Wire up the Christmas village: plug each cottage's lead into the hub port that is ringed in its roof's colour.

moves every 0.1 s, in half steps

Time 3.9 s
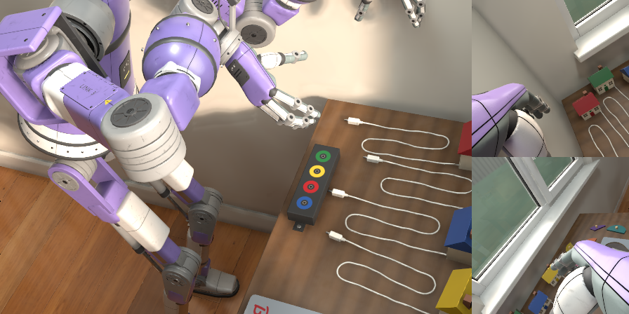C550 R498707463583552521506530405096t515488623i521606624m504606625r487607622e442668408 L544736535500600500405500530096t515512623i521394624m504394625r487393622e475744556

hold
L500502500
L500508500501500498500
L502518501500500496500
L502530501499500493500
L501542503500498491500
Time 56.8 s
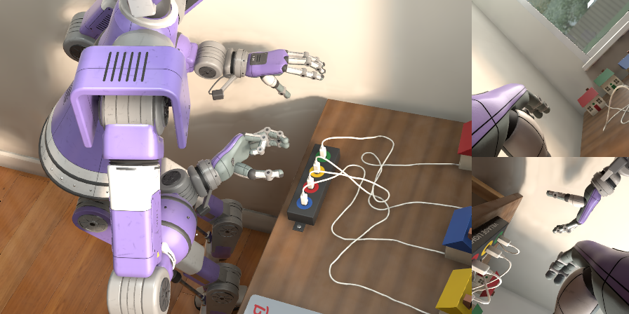C550 R481776483598499478522489597060t515509624i524584625m506584625r490540566e419755399 L497785543570571498431569524096t515512623i521394624m504393625r487393622e376749565

done
